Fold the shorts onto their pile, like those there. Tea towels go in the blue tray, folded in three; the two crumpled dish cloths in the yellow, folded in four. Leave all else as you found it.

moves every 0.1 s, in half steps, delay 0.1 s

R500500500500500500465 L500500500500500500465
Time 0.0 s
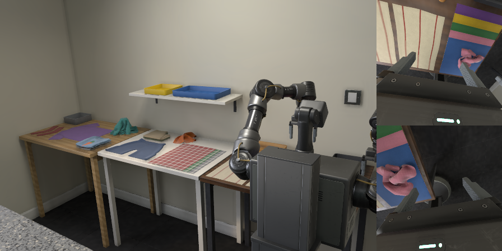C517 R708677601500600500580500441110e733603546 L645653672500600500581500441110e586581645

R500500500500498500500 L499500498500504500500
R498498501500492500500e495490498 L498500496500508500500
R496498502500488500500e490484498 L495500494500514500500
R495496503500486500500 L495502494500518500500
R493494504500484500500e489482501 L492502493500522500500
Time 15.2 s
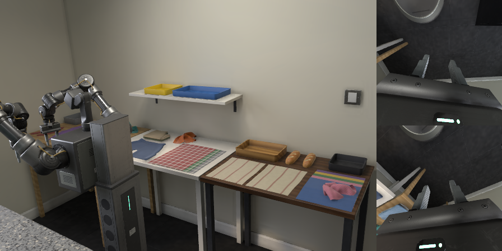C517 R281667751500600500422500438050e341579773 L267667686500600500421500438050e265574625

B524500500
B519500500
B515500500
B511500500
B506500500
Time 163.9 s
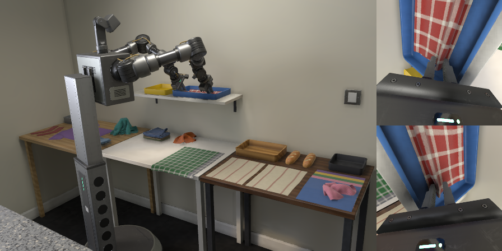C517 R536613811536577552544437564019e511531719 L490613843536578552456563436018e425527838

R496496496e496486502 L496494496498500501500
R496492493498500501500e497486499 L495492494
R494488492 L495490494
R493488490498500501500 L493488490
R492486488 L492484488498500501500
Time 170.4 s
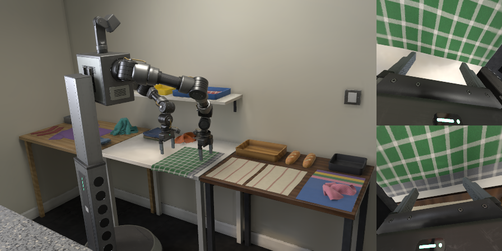C517 R520700743500600500555500584110e512583703 L458700777500600500445500417109e425598816

R500528500 L500528500e486526489
R500520500 L500520500e486524494
L498512501
R497504499
hold
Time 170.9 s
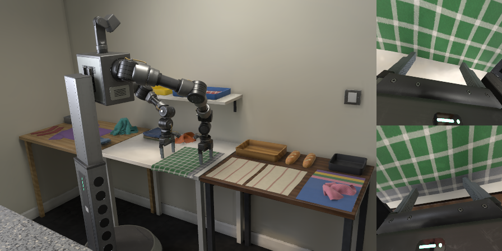C517 R520706743500600500555500584110e510588705 L458706777500600500445500417109e422603813

R500500500
hold
R502500499
R504502498 L502502499
R506504495498502501500 L504504498
R510506493 L505506497
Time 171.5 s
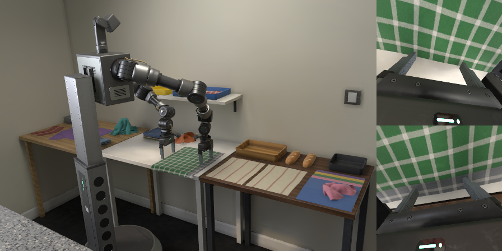C517 R520706742500600500555500584110e510588705 L458706777500600500445500417109e422603813

R510508493 L506506499500502500500
R508506494 L504506498
R504504496 L501504497
hold
L500500500
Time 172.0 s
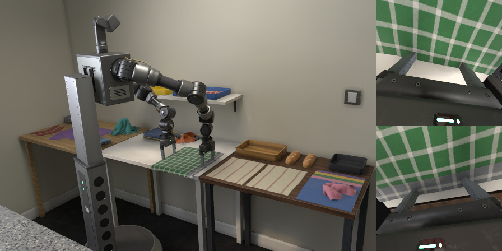C517 R522708741499600500556501583110e509589705 L459708777500600500444500417109e422604811

hold
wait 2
R500502500 L500502500
R500504500
L499504498
R498504501 L500504500
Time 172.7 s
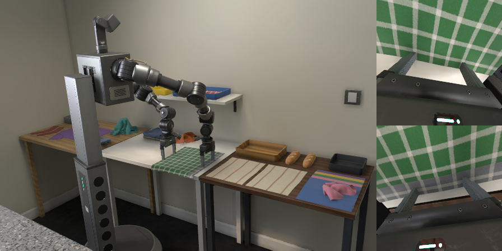C517 R522708741500600500556501583110e509590705 L459708777500600500444500417109e422604811

R498504501 L500504500
R498504501 L500504500
R500504500 L500504500
L498504501
R500502500
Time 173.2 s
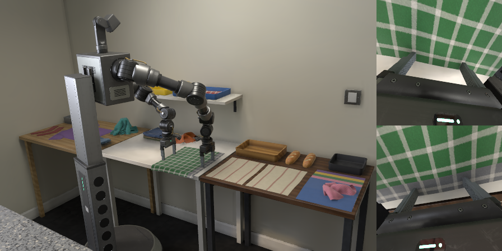C517 R522709741500600500556500583110e509591705 L459709776500600500444500417109e422605810

hold
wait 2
L493504504
R500504500500502500500 L486504507
L477504512
R500502500 L472504516500500500500
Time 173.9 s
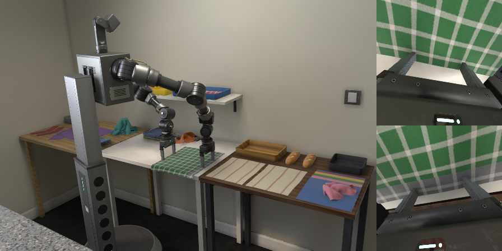C517 R522709741500600500556500583110e509591705 L458709777500600500444500417109e422605811

L469504518
L466504517
R500504500 L464504518
L464504518
L466504517
